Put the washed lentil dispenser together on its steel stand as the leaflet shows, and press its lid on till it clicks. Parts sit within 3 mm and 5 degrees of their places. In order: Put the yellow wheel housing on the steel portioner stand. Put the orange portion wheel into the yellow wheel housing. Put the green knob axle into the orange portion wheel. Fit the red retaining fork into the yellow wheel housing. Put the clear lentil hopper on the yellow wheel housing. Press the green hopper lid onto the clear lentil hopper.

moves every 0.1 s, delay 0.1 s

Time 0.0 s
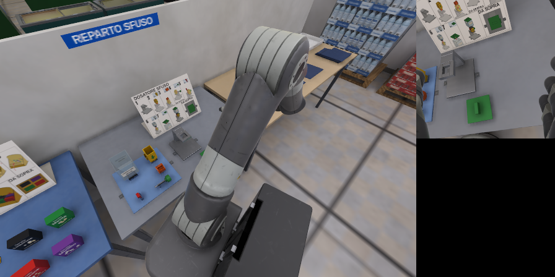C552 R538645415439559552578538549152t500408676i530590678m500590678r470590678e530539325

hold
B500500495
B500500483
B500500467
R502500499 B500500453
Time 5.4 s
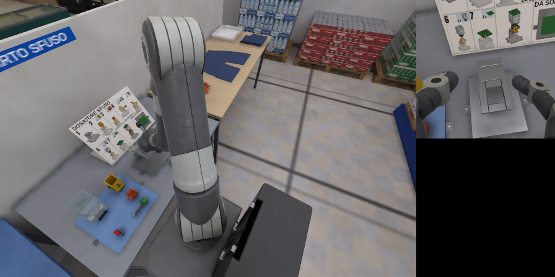C552 R412672378432562539557511582070t500453676i530624657m500546678r470624657e486536330

R459510467502496499500
R462510465502497499500
R466512462502497498500e466508495
R470514462503496498500e467510496
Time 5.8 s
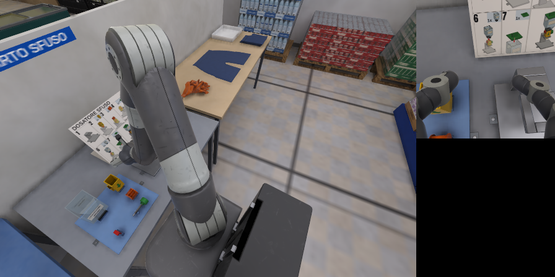C552 R394677363431563537552507585070t500452676i530624657m500546678r470624657e471539329

R479514468502496498500e471510497
R485513475501497499500e475509496
R489513478501497499500e471508489
R491517476502497498500e464510481
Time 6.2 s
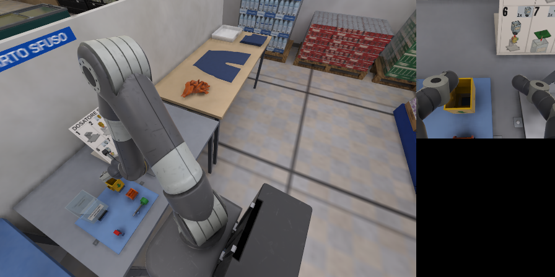C552 R385683350431563535548504588070t500452676i530624657m500546678r470624657e458543327

R492520475502497498500e462513479
R496519480501497499500e470514487
R500515488501498499500e481512496
R502508495e491507500
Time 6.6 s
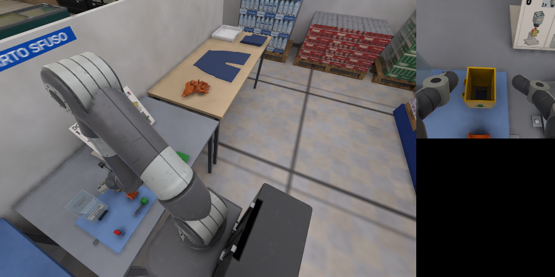C552 R383691341431564533544501590070t500452676i530624657m500546678r470624657e443548320

R500502498e497502501
hold
hold
hold
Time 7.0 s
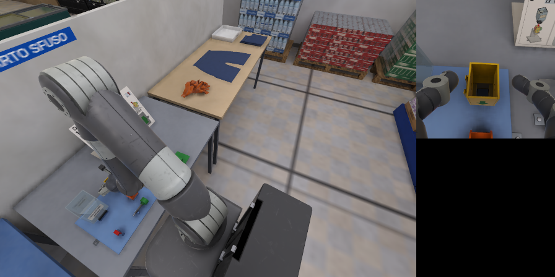C552 R383693340431564533544500590070t500452676i530624657m500546678r470624657e440550320

R500500500t500501500m500499500
R497505501t500505500m500495500
R494511502
R494516502t500505500m500495500
R496518502t500505500m500495500
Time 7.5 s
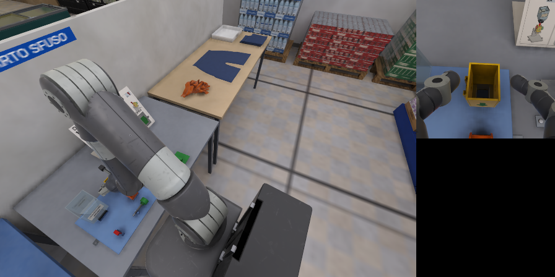C552 R381696340431564533544500590062t500456676i530624657m500542678r470624657e437554322

R497516501t500505500m500495500
R498513500t500505500m500495500
R499507500t500505500m500495500
Rt500505500m500494500
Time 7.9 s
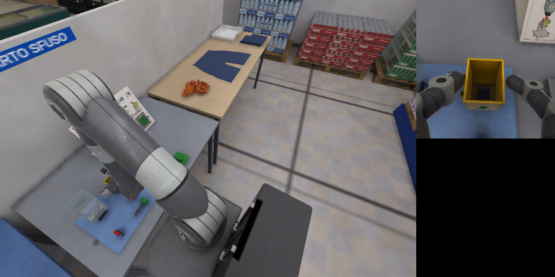C552 R380702341431564533544500590053t500460676i530624657m500537678r470624657e433559324

Rt500505500m500494500
Rt500505500m500494500
R500498500t500502500i500499501m500495499r500499501
R500489500t500506499i500494505m500490497r500494505
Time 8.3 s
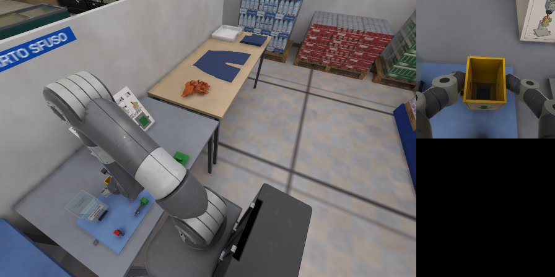C552 R380703341431564533544500590046t500464676i530624657m500533679r470624657e433560324

R500478501t500509497i500493506m500484495r500493506
R501465504t500510497i500492506r500492506
R502457509t500511497i500492506m500484495r500492506
R507458518i500492506m500484496r500492506
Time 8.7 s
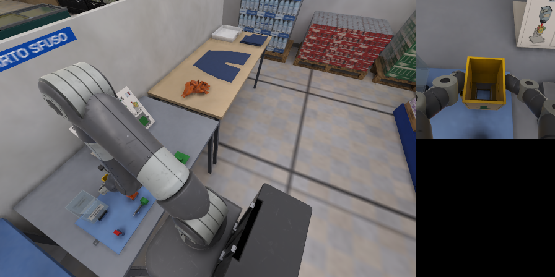C552 R380693341431564533544500590044t500464676i530618662m500532678r470618662e439551320

R512462528i500492505r500492505
R518471534i500492505r500492505
R524478537i500492505r500492505
R529483537i500492505r500492505
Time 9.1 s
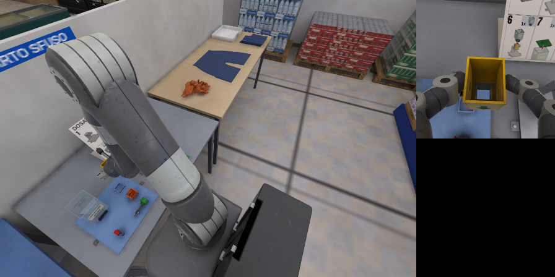C552 R386676354431564533544500590043t500465676i530607670m500532678r470607670e460536317

R532485536i500492505r500492505
R534486533i500492504r500492504
R535487531
R534488530
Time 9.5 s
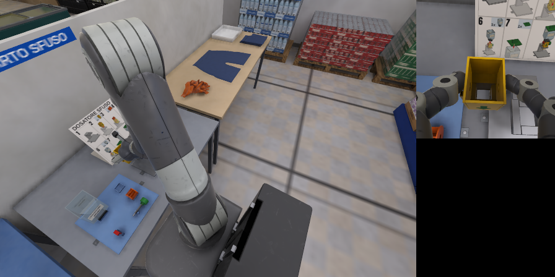C552 R401669370431564533544500590043t500465676i530598675m500532678r470598675e473533319

R530490529i500498501r500498501
R523499525
R516508520e507508518
R510515512
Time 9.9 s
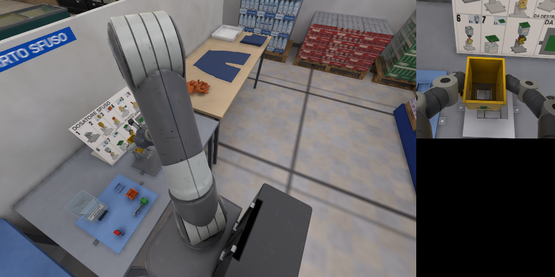C552 R412667380431564533544500590043t500465676i530595676m500532678r470595676e478532321

R504515505
R501510501
hold
hold
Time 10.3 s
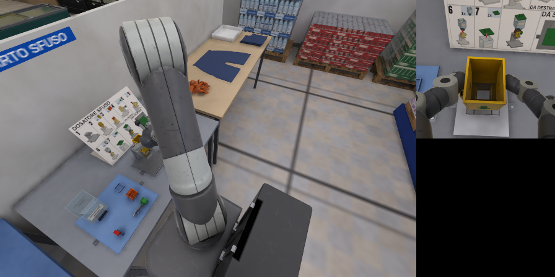C552 R415673384431564533543500590043t500465676i530595676m500532678r470595676e478536328

hold
R500501499
hold
R500503500
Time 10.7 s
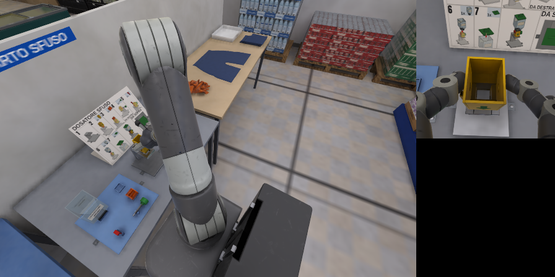C552 R415673384431564533544500590043t500465676i530595676m500532678r470595676e478536328

R500506500
R500509500
R500511500501500500500
R501513500
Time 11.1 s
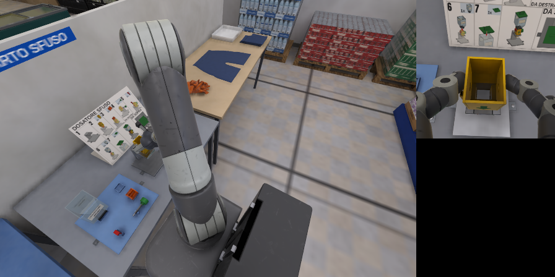C552 R415675383431564533544500590043t500465676i530595676m500532678r470595676e476538331

R500513500
R500512500
R500510500
R500506500
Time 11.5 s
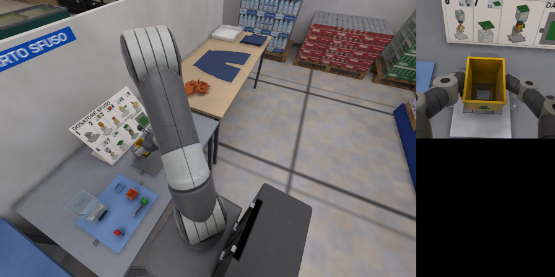C552 R415681384431564534544499590043t500465676i530595676m500532678r470595676e473542335

hold
hold
Rt500508498m500488497
R500499500t500503499m500496499
R500498500t500499500m500501500
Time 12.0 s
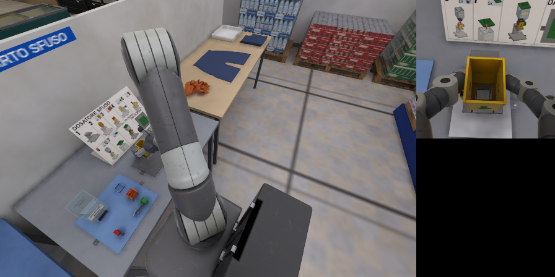C552 R415683384431564534544499590044t500465676i530595676m500532678r470595676e473543337

R500496500t500498500m500502500
R500488500t500497500m500503500
R500479499500499499500t500496500m500504500
R500474499501494497500t500494500i500514492m500506500r500514492
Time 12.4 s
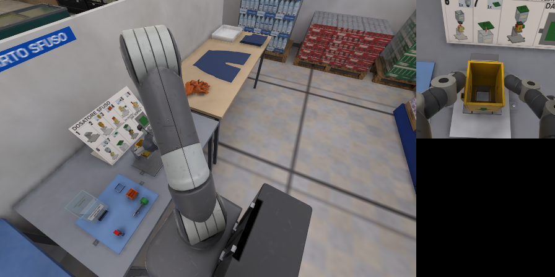C552 R415679384431564534544499590049t500462676i530595676m500535678r470595676e474541334

R499474500502489494500t500496500i500519489r500519489
R499477498502486491500i500520488r500520488
R498481493503485490500i500517488r500517488
R497489485504484490500i500512491r500512491
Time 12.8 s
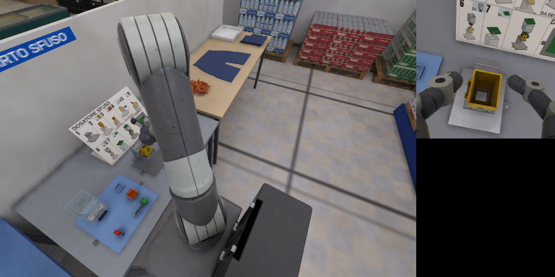C552 R414668382433570525528493596058t500458676i530614665m500540678r470614665e479533324

R494497478503484490500
R493503474503484490500i500504497r500504497
R493506472503484490500
R493507471503484489500
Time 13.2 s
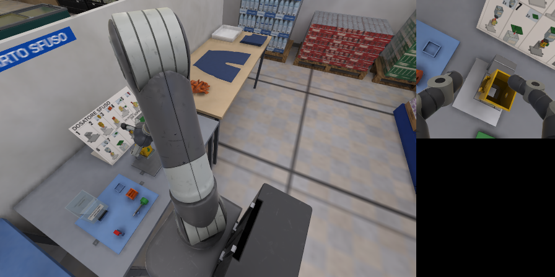C552 R412668372440579514502484599058t500458676i530624658m500540678r470624658e480530317

R493507471503484489500i500501499r500501499
R492507471503484490500i500502498r500502498
R493507471503484490500
R493507470503484490500
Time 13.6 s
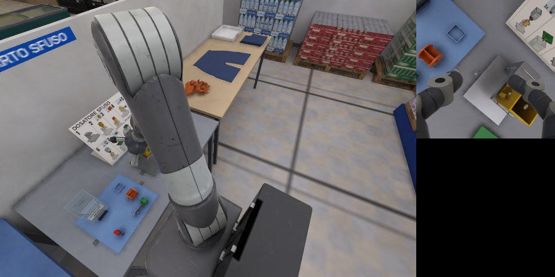C552 R409671358452588504472481594059t500458676i530623659m500540678r470623659e476529311

R492507470503484490500
R492508472503484489500
R493510474503484489500
R493513476503484490500i500503497
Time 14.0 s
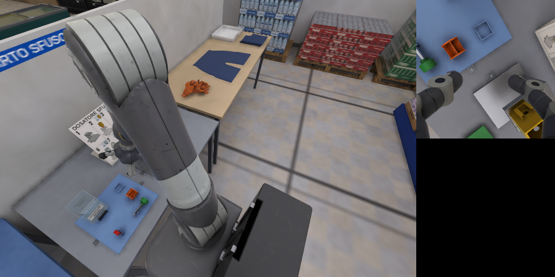C552 R406674346464593499450482585059t500458676i530623659m500540678r470623659e472529308

R493515479503484490500
R494519482503484490500
R494523484503484490500
R494526487503485490500
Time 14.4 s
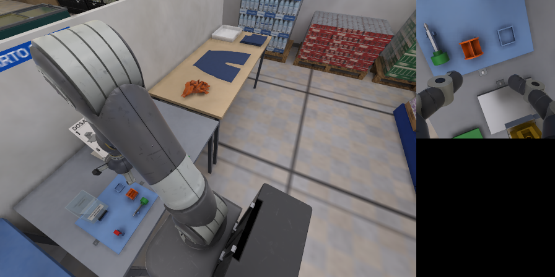C552 R404682337479598496429488569059t500458676i530622659m500540678r470623659e462531306

R493527490504485490500
R494526492504486491500
R495522492503488492500
R497517494502491494500
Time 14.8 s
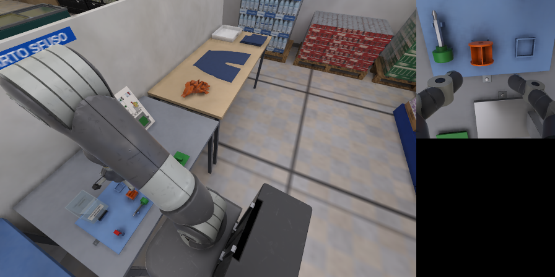C552 R402694333494600498414496551059t500458676i530622659m500540678r470623659e447539305

R498513496502493496500
R499507498501496498500
hold
hold
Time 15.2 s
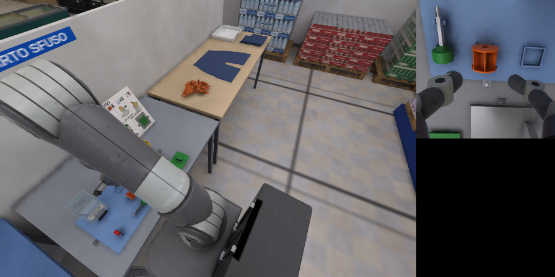C552 R401698332500600500410500543059t500458676i530622659m500540678r470623659e440543303

hold
R499505499t500504500i500502498m500495500r500502498
R499510498t500512500m500488500
R499513498m500488500
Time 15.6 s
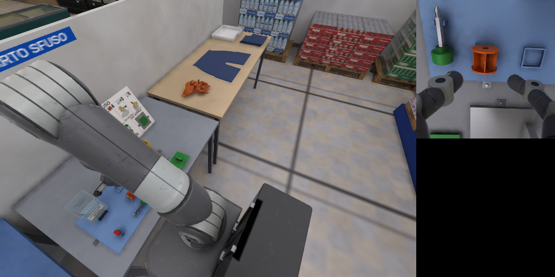C552 R400700331500600500410500543055t500459676i530622660m500538678r470622659e439544303

R499513498t500512500i500503497m500487500
R500511499t500512500m500487500
R500510500t500511500m500489500
R500509500t500505500m500494499
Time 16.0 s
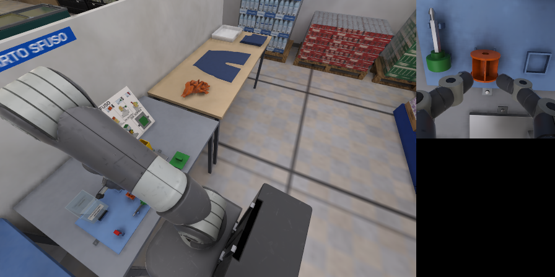C552 R400705331500600500410500543025t500474676i530621660m500522679r470622660e436547305

R500509500t500505500m500497499
R500509499t500501500m500497499
R500510499t500504499i500502498m500492498r500501499
R500510500t500501500i500504497m500499500r500503497
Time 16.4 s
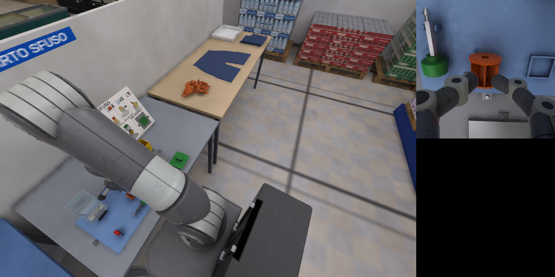C552 R400709330500600500410500543015t500479676i530621660m500517678r470622660e433550306

R500508500t500505499i500502498m500495498r500501499
R500504500t500501500i500504496m500504501r500505496
hold
Rt500501501r500504497
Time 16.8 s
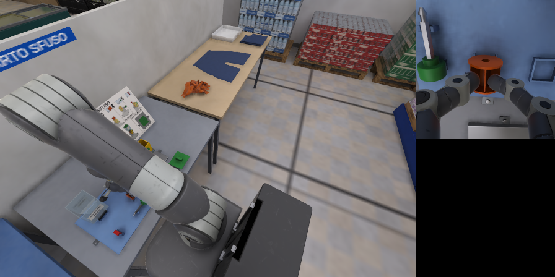C552 R400712330500600500410500543011t500480675i530623658m500514677r470623659e431552308

hold
hold
hold
hold
R500501500t500502499m500498500
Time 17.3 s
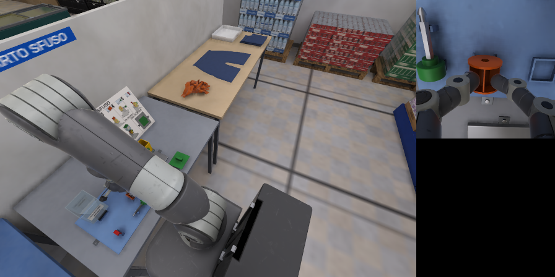C552 R400712330500600500410500543013t500480677i530625657m500517678r470624658e431552308

R500502500m500496500
hold
R499503500m500496501
Rt500501500m500496501
R499499500m500497501
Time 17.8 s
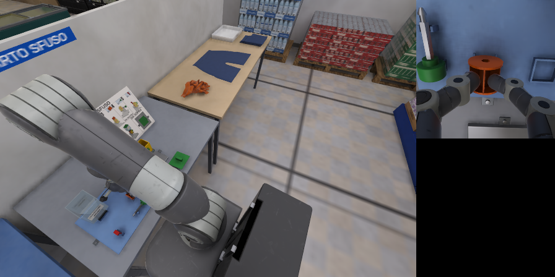C552 R400712330500600500410500543008t500481676i530625657m500512677r470624658e431552308

R499489500m500499500
R500476501t500505498i500498502m500496497r500500499
R501462502t500508497i500494505m500490495r500496503
R501453504499500500500t500510496i500493506m500487494r500492506
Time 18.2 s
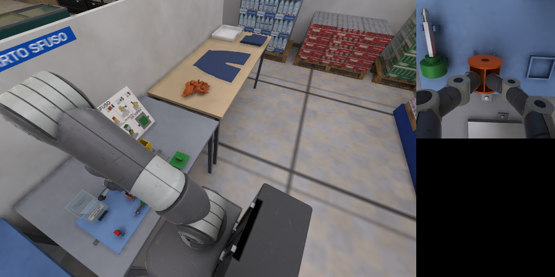C552 R400707330500600500410500543005t500481676i530624657m500509678r470623658e434549306

R502451509498500500500i500492506r500492506
R504452515498500501500i500492506r500495504
R506455523498500501500t500507497i500492506r500498501
R507458529498500500500i500492505
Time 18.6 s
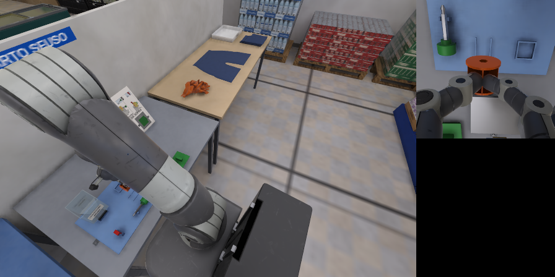C552 R401686334498600498410499543000t500484675i530615664m500505676r470609670e449537302

R507463535498500500500i500492505r500499500
R508469540498500500500i500492505r500495503
R510474544498500500500i500492505r500493504
R510477546498500500500i500492505r500493504
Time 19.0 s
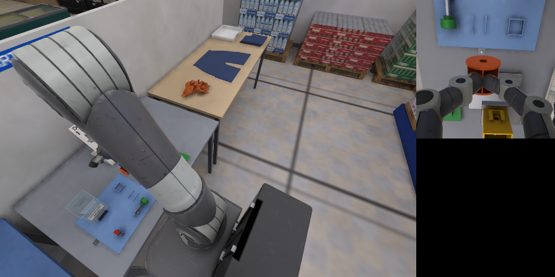C552 R405669351497600495410499543000t500485675i530605671m500505676r470606671e460532305

R510480546498500500500i500493504m500490496
R510481546498500500500r500496502
R510484543
R510488540499500501500
